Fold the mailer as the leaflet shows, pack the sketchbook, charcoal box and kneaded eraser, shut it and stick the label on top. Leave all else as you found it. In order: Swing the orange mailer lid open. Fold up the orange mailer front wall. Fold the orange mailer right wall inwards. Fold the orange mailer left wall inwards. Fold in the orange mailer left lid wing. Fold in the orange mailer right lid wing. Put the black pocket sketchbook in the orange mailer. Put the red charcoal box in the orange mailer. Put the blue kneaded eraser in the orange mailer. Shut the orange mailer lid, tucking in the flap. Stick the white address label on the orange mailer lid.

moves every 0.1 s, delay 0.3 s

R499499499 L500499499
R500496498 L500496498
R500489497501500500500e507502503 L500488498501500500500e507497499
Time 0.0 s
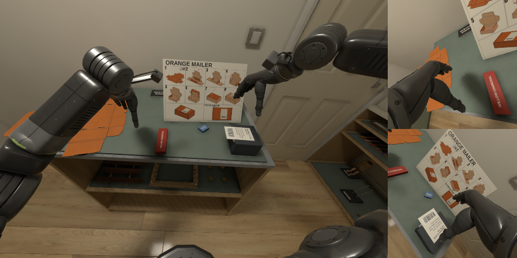C542 R553556352500600500459500591096t515488623i521606624m504606625r487607622l472604602e616505272 L450574349500600500541500409096t515512623i521394624m504394625r487393622l472396602e415564273 E476533

R500481497e509498505 L500480497e512491497
R501475497e507490505 L501474497e514485496
R500472497e504485504 L499472498e514481496
R499473499e502482503 L499474499e513480496
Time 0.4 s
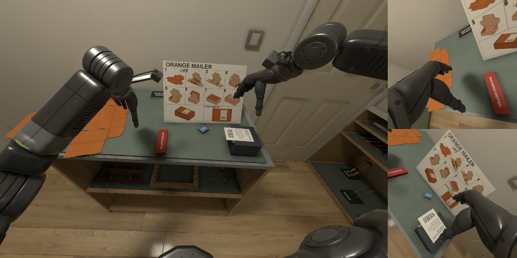C541 R552556353500600501459499591096t515488623i521606624m504606625r487607622l472604602e618509274 L450573350500600501541501409096t515512623i521394624m504394625r487393622l472396602e417566274 E476533

R499478500500500500500e501480502 L499479499e510481495
R499479500e501480501 L499480499e509481495
R499479499e501480501 L499479499e509481496
R499479498e500480501 L500480499e509481496
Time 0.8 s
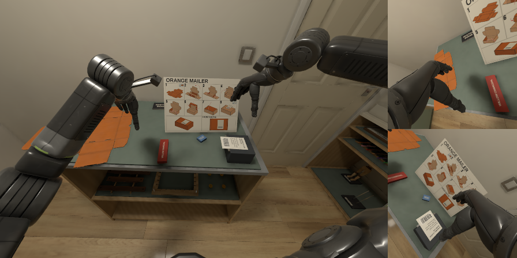C538 R549557359500600500459500591096t515488623i521606624m504606625r487607622l472604602e616513282 L447574356500600500541500409096t515512623i521394624m504394625r487393622l472396602e419569278 E476533

R499479499e500480501 L500480499e509481496
R499479500e500480501 L499480499e510482497
R499480500e500481502 L498481500e511483497
R499484499e501482502 L499485500e510485497
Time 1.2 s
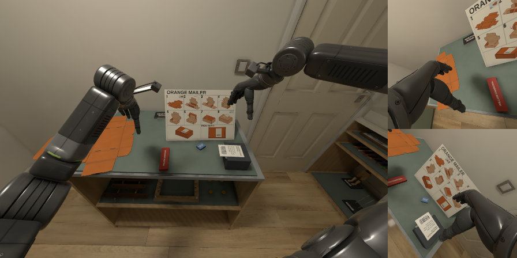C536 R546558364500600501459499591096t515488623i521606624m504606625r487607622l472604602e613514287 L444576360500600501541500409096t515512623i521394624m504394625r487393622l472396602e420571281 E476533

R499490499500500500500e501486502 L500490499500500500500e510490497
Re500495502 Le508499499
R499499499 L499500499
R499498499500500500500
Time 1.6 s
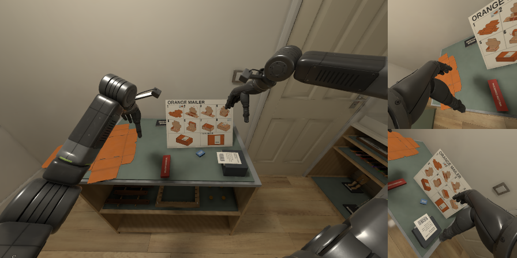C535 R545562368500600500459500591096t515488623i521606624m504606625r487607622l472604602e612516291 L443579364500600500541500409096t515512623i521394624m504394625r487393622l472396602e423574283 E476533

L499497499500500500500
hold
Re502505502
Re505516507 L500498498
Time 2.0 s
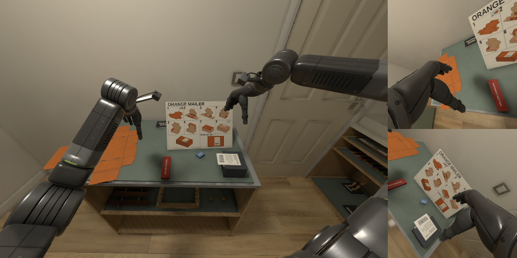C535 R544562368500600500459500591096t515488623i521606624m504606625r487607622l472604602e612516291 L442580364500600500541500409096t515512623i521394624m504394625r487393622l472396602e424575283 E476533

Re507524510
Re506526511
Re505524510
Re503522510
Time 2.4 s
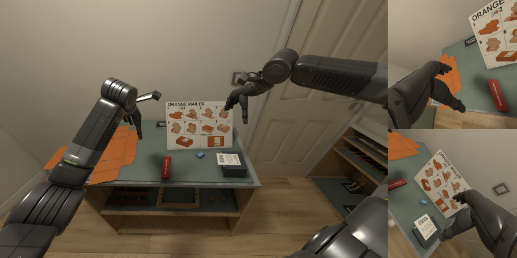C535 R544562368500600500459500591096t515488623i521606624m504606625r487607622l472604602e614521294 L442580364500600500541500409096t515512623i521394624m504394625r487393622l472396602e424575283 E476533

Re502520509
Re501517508
Re501517507
Re500514506
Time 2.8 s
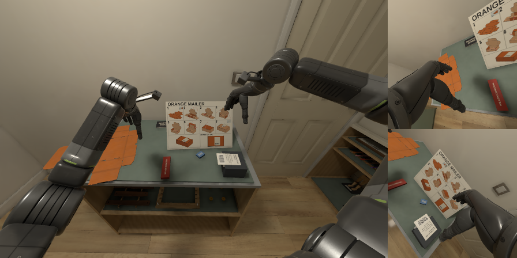C535 R544562368500600500459500591096t515488623i521606624m504606625r487607622l472604602e615531298 L442580364500600500541500409096t515512623i521394624m504394625r487393622l472396602e424575283 E476533

Re499513506
Re499512506
Re499513506
hold
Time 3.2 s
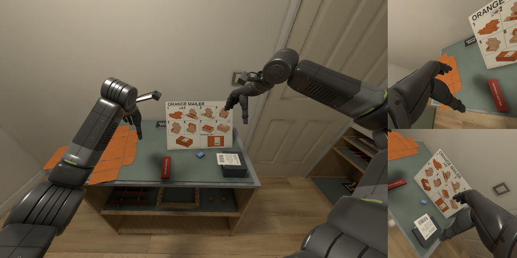C535 R545562368500600500459500591096t515488623i521606624m504606625r487607622l472604602e615535300 L442580364500600500541500409096t515512623i521394624m504394625r487393622l472396602e424575283 E476533

Re499510504
Re498510505
Re498510505
Re499510504
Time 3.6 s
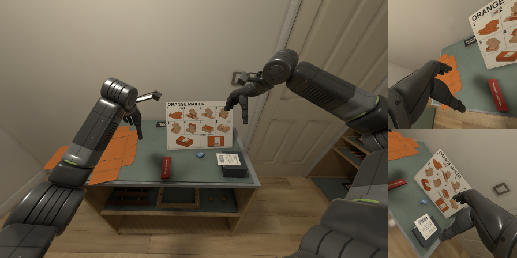C535 R544562368500600500459500591096t515488623i521606624m504606625r487607622l472604602e615540302 L442580364500600500541500409096t515512623i521394624m504394625r487393622l472396602e424575283 E476533

hold
hold
hold
B501501500
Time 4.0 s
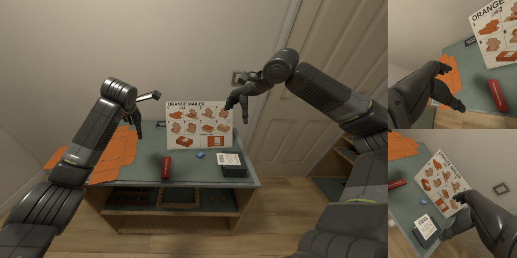C535 R545562368500600500459500591096t515488623i521606624m504606625r487607622l472604602e614544304 L442580364500600500541500409096t515512623i521394624m504394625r487393622l472396602e424575283 E476533

B503505499
B508510498
B513516496
B517523495
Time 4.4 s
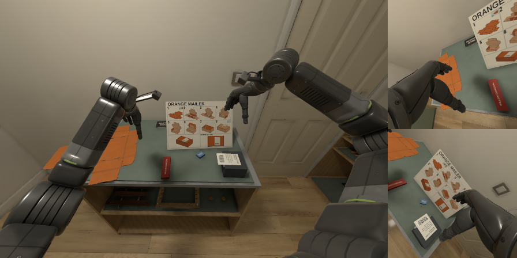C535 R544562368499600500459500591096t515488623i521606624m504606625r487607622l472604602e613545304 L442579364500600500541500409096t515512623i521394624m504394625r487393622l472396602e423575283 E476533

B521529494
B525534494
B529539492
B532543491
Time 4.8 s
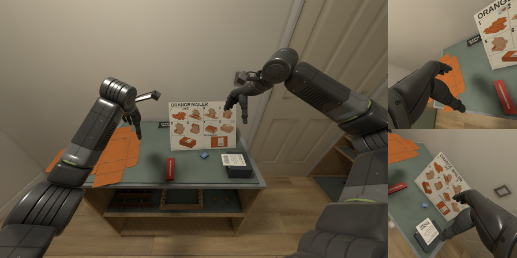C535 R544562368500600500459500591096t515488623i521606624m504606625r487607622l472604602e613544305 L442579364500600500541500409096t515512623i521394624m504394625r487393622l472396602e422575283 E476533

B535546490
B537549490
B539552489
B541555489
